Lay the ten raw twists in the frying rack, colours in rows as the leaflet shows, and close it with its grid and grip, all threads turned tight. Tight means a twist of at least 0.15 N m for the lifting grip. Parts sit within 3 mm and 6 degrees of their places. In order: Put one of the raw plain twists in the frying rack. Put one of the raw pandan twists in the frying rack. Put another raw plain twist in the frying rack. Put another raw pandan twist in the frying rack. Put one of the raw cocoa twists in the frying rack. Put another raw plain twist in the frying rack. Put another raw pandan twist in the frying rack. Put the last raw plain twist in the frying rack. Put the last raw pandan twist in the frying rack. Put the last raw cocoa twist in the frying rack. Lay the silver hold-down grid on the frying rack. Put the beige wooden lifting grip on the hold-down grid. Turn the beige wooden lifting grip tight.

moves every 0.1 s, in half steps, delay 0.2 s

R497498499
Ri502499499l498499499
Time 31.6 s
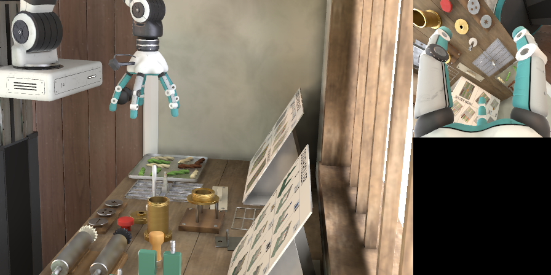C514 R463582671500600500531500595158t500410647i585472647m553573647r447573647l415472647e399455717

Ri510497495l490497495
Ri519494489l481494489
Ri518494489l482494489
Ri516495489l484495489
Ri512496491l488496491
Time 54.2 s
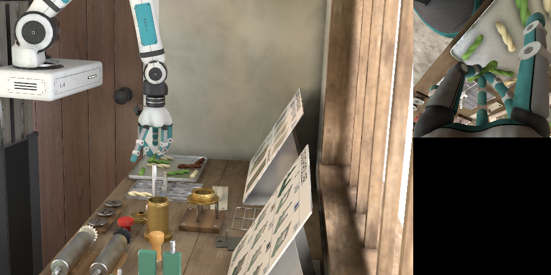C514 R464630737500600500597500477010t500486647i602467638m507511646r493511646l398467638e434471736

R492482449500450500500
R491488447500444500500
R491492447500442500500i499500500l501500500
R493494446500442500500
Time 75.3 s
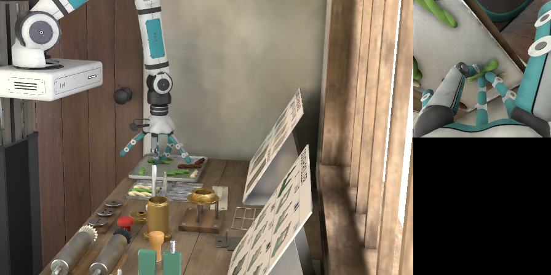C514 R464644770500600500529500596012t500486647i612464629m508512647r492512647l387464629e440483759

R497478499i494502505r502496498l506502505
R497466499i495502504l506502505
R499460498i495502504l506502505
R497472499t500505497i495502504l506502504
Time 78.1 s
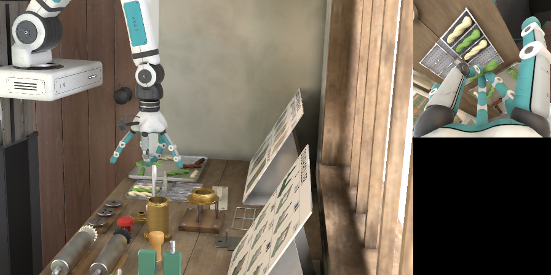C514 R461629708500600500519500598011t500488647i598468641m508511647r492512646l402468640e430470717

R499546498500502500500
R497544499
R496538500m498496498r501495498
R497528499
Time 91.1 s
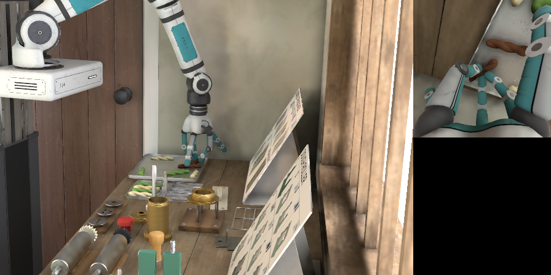C514 R496644774500600500417500556011t500486647i608465633m507511647r492511647l391465633e449493757

R498462497i494502504m499496498l505502504
R499476498
hold
hold
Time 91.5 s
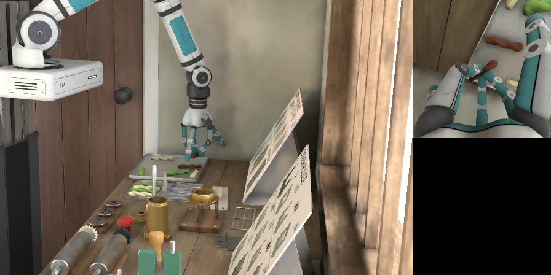C514 R496638774500600501417500556010t500486647i601467638m507510646r492511646l397467638e446488756

hold
R493478493
R490462483
R481462469500504500500
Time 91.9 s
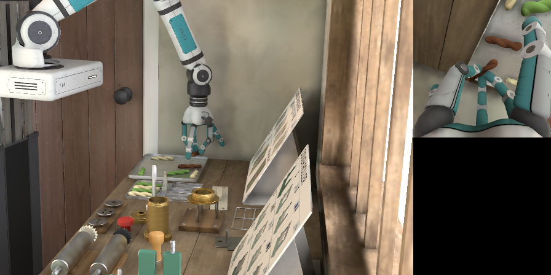C514 R496637774500600500417500556010t500486647i598468640m508510646r492511646l399468639e445487756

R473472456500512500500
R461480437500528500500
R452488419500542500500
R446494409498552501500r501496499
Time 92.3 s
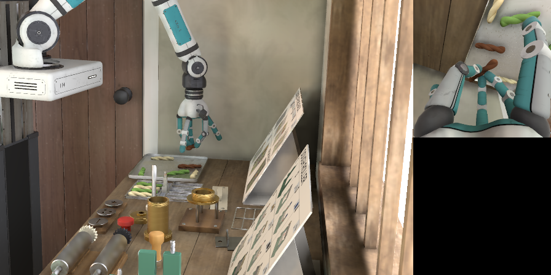C514 R492630766500600501421500562010t500486647i598468640m508510646r492510646l399468639e441480752

R441498405498556501500
R440498403500558500500
R443498404500558500500
R443498404498558501500
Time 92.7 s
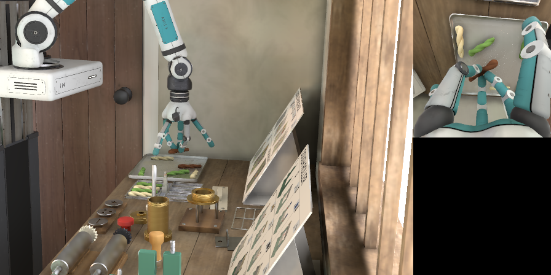C514 R480629746500600501452499588010t500486647i598468640m508510646r492510647l399468639e437474741

R443500408498558501500
R452498422498556501500
R461498437498552501500
R472498454498540501500
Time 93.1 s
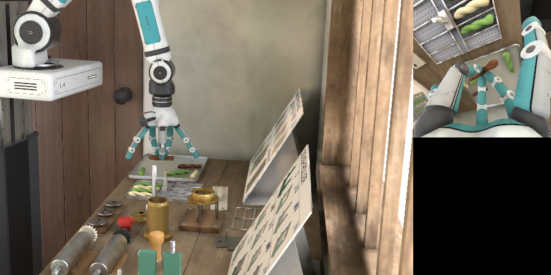C514 R468629725500600501495499600010t500486647i598468640m508510646r492510647l399468639e433471729

R481500469500528500500
R491500485500516500500
R494498494
hold
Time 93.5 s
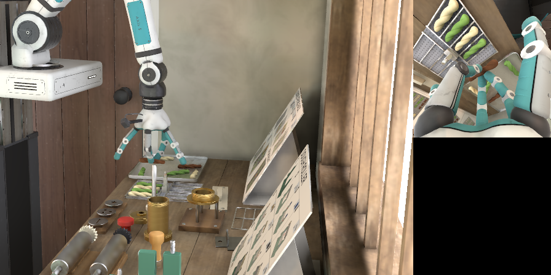C514 R463629716500600501523499597010t500486647i598468640m508510646r492510647l399468639e431469722

R497498499
R497502499
R497518499500496500500
R497534499499494498500
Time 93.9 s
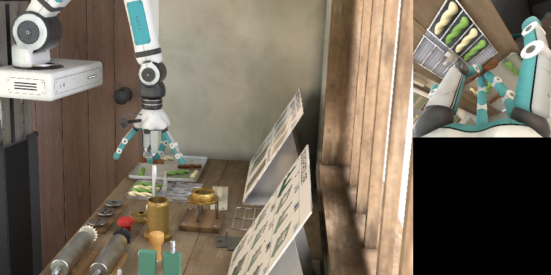C514 R463629716500600501524500597010t500486647i598468640m508510646r492510647l399468639e431469722

R497544499499494498500
R497546499500496500500
R497538499
R497528499m500497499r501496498
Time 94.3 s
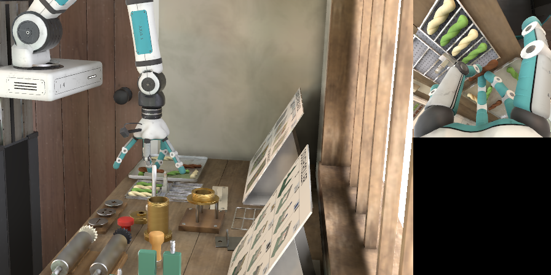C514 R463637716500600500520500598010t500486647i598468640m508510646r492510647l399468639e437474721

R497518499
R497512499t500504498m500498499r501497498
Rt500501499m500499499r500499499
Rt500499500m500501500r500501500
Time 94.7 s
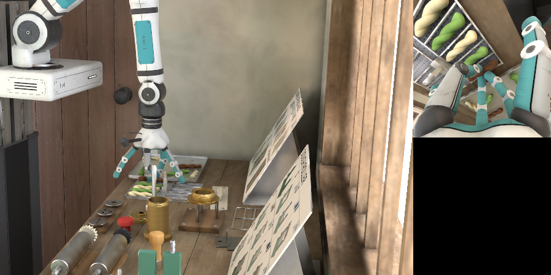C514 R462643716500600500520500598010t500486647i598468640m508510646r492510647l399468639e442480720

hold
Rt500499500m501501500r499501500
Rm501501500r499501500
Rt500498500i501500499m502503500r498503500l499500499
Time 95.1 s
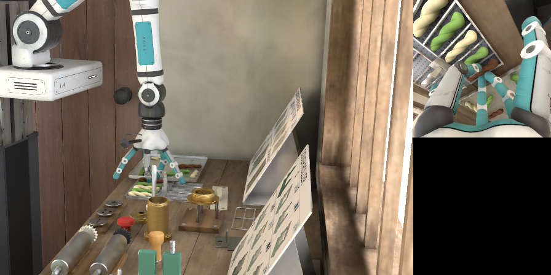C514 R462644716500600500520500598012t500484647i598468640m508511646r492511647l399468639e443481720

Ri508498495r498503500l494498495
Ri510497493l491497493
Ri511496492l491497493
Ri508497494l494498495
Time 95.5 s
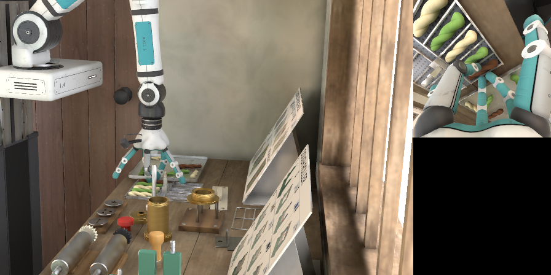C514 R462644716500600500520500598017t500483647i602467638m509513646r490514647l396467637e443481720

Rl497499497
Ri502499498l498499498
R499492498i502499498l498499498
R497488499
R497490499
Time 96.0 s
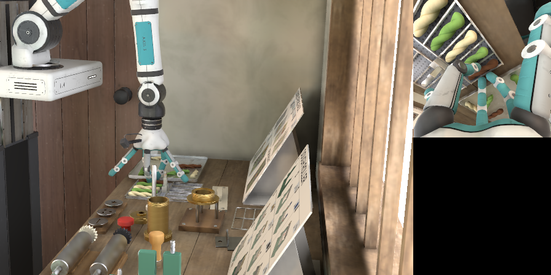C514 R462643716500600500520500598019t500482647i611464631m510514646r489514647l389464631e443481720

hold
R499498498
hold
R497494499
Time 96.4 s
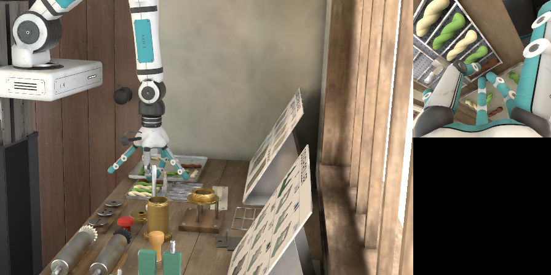C514 R462642716500600500520500598019t500482647i613463629m510514646r489514647l387464629e442480720

R499476506
R499458514
R499454533500498500500
R500458554500496500500t500499500m501502500r499501500
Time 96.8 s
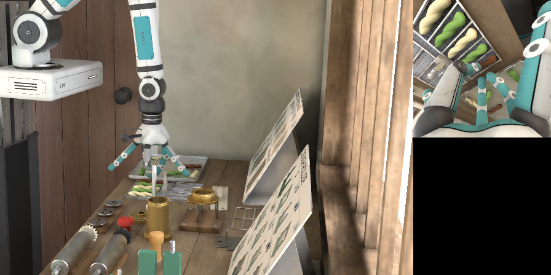C514 R463639717500600500520500598019t500482647i613463629m510514646r489514647l387463629e440478721

R506468583500492500500t500497500m502503500r499502500
R507478606500490500500
R507488618500490500500
R508496624503490501500
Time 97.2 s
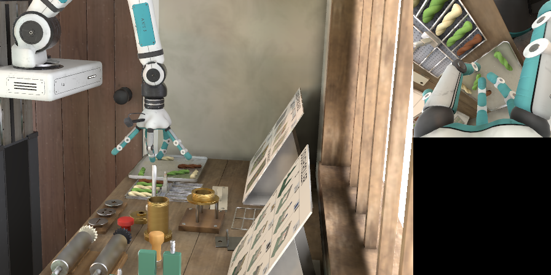C514 R464630732500600499515501599022t500481647i613463629m511515646r489515647l387463629e434471730

R508502624503490501500
R508506620502490499500
R504512598502490499500
R504516571503490501500
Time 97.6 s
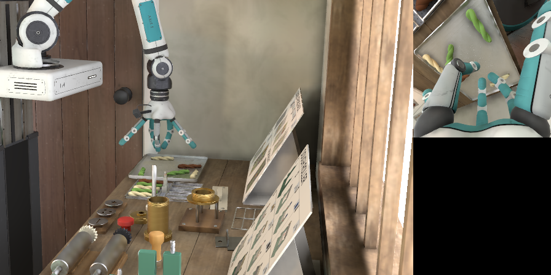C514 R466630759500600499508501600024t500480647i613463629m512517646r488516647l387463629e432471747

R503520543503492501500
R501522525503494501500
R499514510
hold
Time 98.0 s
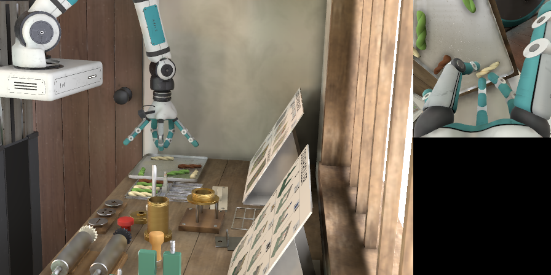C514 R467634773500600499501501600024t500480647i613463629m512517646r488516647l387463629e433475758

hold
R497512514
R498528527
R500532526
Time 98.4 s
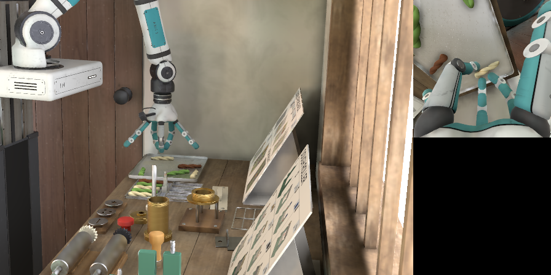C514 R467636775500600500500500600024t500480647i613463629m512517646r488516647l387463629e435477759

R498528515
R499522506
R498516501
hold
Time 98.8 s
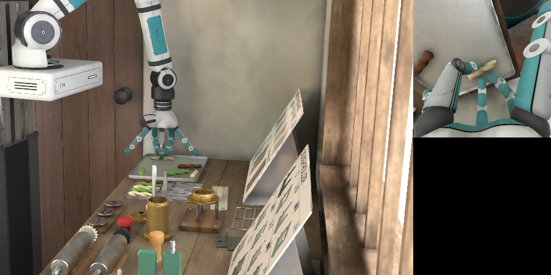C514 R467643780499600500500500600024t500480647i613463629m512517646r488516647l387463629e438483764

hold
R498498497t500503500m499499500r501498500
Rt500506500m497496500r503496500
Rr503496500
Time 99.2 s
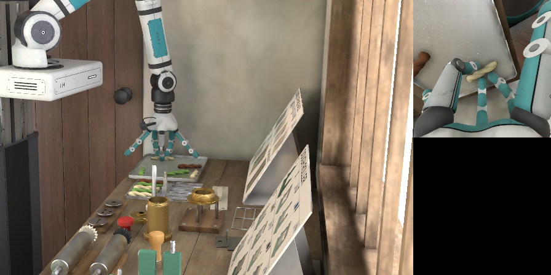C514 R467644780500600500500500600024t500480647i613463629m512517646r488516647l387463629e439485765

Rt500506500m497496500r503495500
Rt500506500m497496500r503495500
Rt500501499m497496500r501499499
R497500499t500504498m499498499r502497498
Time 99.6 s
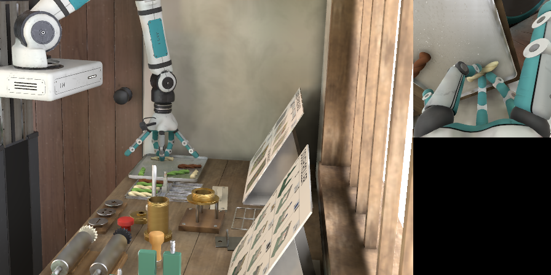C514 R467644780500600500500500600014t500486648i613463629m509513647r491513648l387463629e439485765

Rt500506496i497501503m498497497r504495496l503501502
R497498499i495502505r503495497l505501505
R497488499i494502506l506502505
R497478499i495502505r502496498l506502505
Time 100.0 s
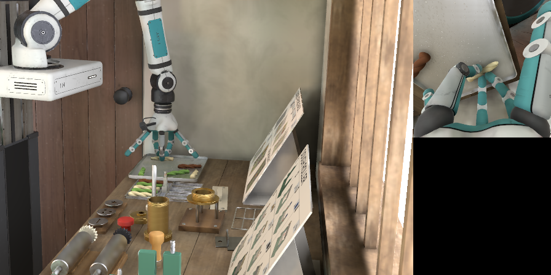C514 R467645780500600500500500600012t500487647i612463630m508512647r492512647l389464631e439485765

R499466498l506502505
R499460498i498501502l506502505
R499472498
R497490499i499500501l502501501
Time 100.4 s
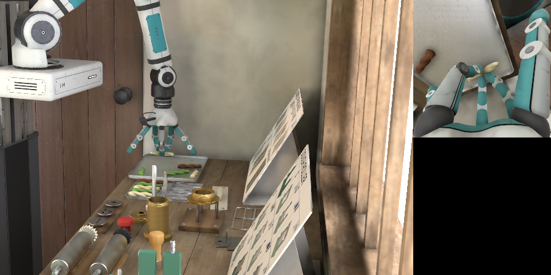C514 R467639780500600500500500600011t500487647i605466636m508512646r492512647l396466637e437481764

Rl499500499
hold
R498496497l502500501
R500482493
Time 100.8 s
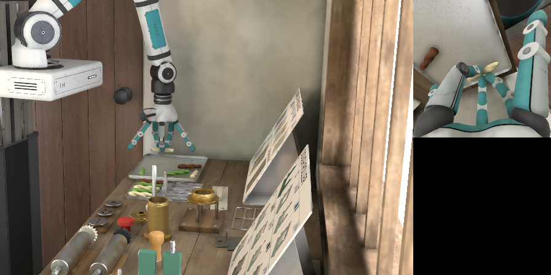C514 R467637780500600500500500600011t500487647i604466637m508512646r492512647l398467638e435479763

R502468487
R504468479l503501502
R506474471499504498500
R510480466499518498500
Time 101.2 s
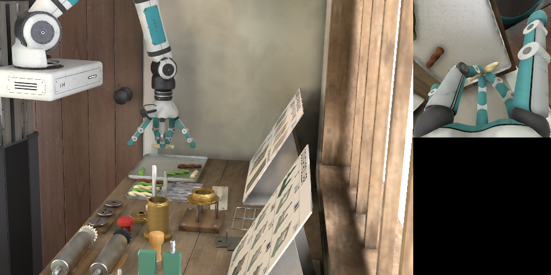C514 R467633778500600500500500600011t500487647i604466637m508512646r492512647l400467640e433476761

R509486461500534500500
R511490460500548500500
R511494460500556500500
R511496460500560500500
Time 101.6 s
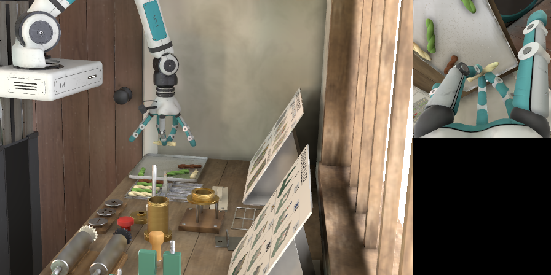C514 R470629770500600500519500598011t500487647i604466637m508512646r492512647l402468641e432473755

R510498459500560500500
R510498459500560500500
R511498460500560500500
R511498460499558498500
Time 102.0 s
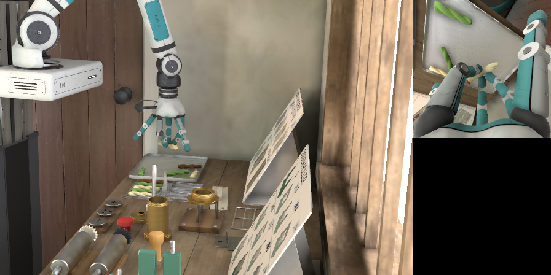C514 R473629761500600500561500580011t500487647i604466637m508512646r492512647l402468641e433473750

R511498460499558498500
R511498460500560500500m499497499r501495498
R510498459500560500500
R510498459500560500500
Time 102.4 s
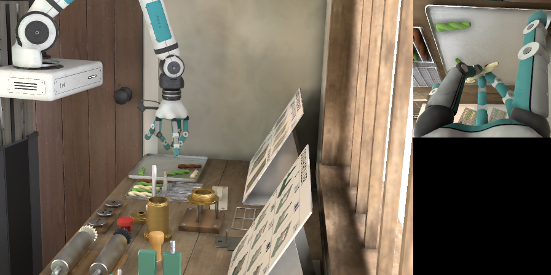C514 R476629753500600500590500544011t500487647i604466637m508512646r492512647l402468641e435473745

R509498461500560500500
R509498461500558500500
R511498460499558498500
R512498458499560498500
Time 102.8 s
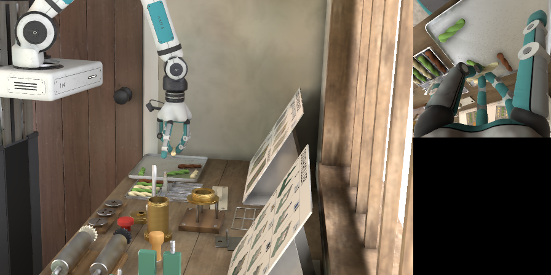C514 R478629744500600500600500499011t500487647i604466637m508512646r492511647l402468641e436473740

R510498459500560500500
R511498460500560500500
R511498460500560500500
R511498460500560500500
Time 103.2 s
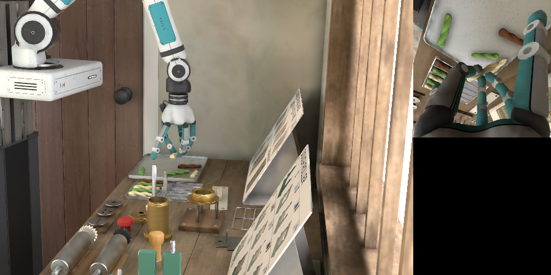C514 R481629735500600500589500455011t500487647i604466637m508512646r492511647l402468641e437474735

R511498460500558500500
R508498460500558500500
R508498460499560498500
R511498460499560498500
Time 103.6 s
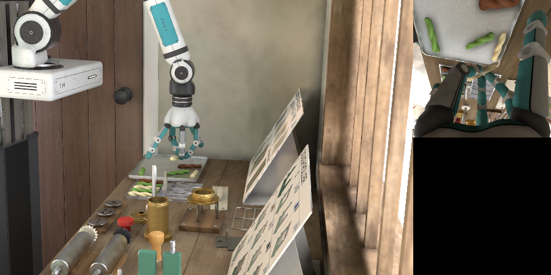C514 R484629727500600500560500420011t500487647i604466637m508512646r492511647l402468641e438475730

R511498460500560500500
R511498460500556500500m499496498r502497498
R511498460500552500500
R507498465500542500500
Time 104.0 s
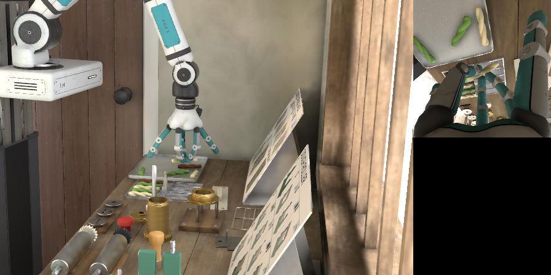C514 R487629718500600500517500401011t500487647i604466637m508512646r492511647l402468641e439476725

R505498474500530500500
R501498486499516498500
R500498496
hold
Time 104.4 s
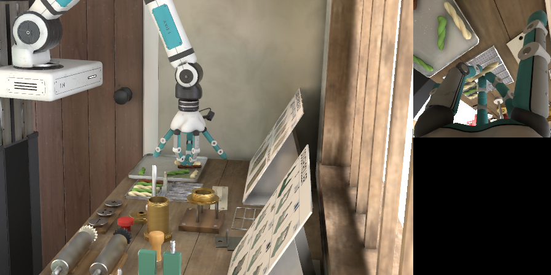C514 R489629711500600500488500401011t500487647i604466637m508511646r492511647l402468641e440477721

hold
R497518499
R496538498501500502500
R497546499
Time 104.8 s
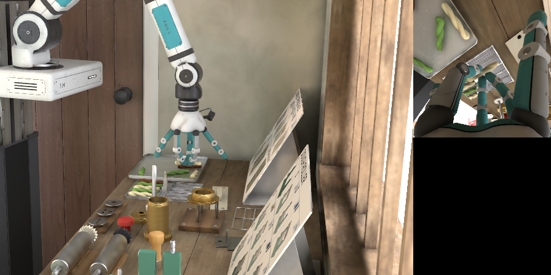C514 R489629711501600500488500401011t500487647i604466637m508511646r492511647l402468641e439477721

R499546498
R497538499499502498500
R497528499
R497518499
